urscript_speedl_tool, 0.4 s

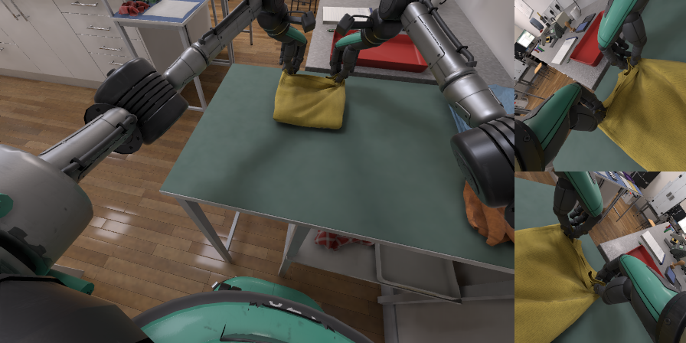R 224 350 554, 2 100 -4, -28 4 96, 0, tips 17 44 122, 22 59 125, 4 57 124, -13 53 122, -28 55 109. L 89 348 586, -3 100 -2, -70 -4 -72, 0, tips 13 -49 121, 19 -57 126, 4 -55 125, -13 -50 122, -28 -52 109. Base. Head 15 50. Camera 1298, -2 83 56, 100 3 0

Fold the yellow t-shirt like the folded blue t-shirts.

speedl(in_tool([-0.012, 0.021, 0.015, -0.09, -0.01, 0.04]), a=5) # right
rq_move(255) # right
set_thumb([0.000, 0.000, 0.000]) # right
set_index([0.000, 0.000, 0.000]) # right
set_middle([0.000, 0.000, 0.000]) # right
set_ring([0.000, 0.000, 0.000]) # right
set_little([0.000, 0.000, 0.000]) # right
speedl(in_tool([-0.012, -0.021, 0.017, 0.07, 0.00, -0.05]), a=5) # left
rq_move(255) # left
set_thumb([0.000, 0.000, 0.000]) # left
set_index([0.000, 0.000, 0.000]) # left
set_middle([0.000, 0.000, 0.000]) # left
set_ring([0.000, 0.000, 0.000]) # left
set_little([0.000, 0.000, 0.000]) # left
set_base([0.000, 0.000, 0.000])
set_head([0.00, 0.00])
